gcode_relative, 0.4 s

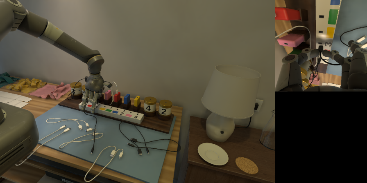R 702 124 100, 16 13 -98, -99 -1 -16, 9, tips 0 -18 160, 30 95 176, 0 14 160, -30 105 172. Base. Camera -74 -423 627, 84 30 -45, 36 -93 4

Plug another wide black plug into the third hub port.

G91 G1 X3.0 Y-2.7 Z-3.8 A-4.0 B-1.9 C-0.5 S0.0
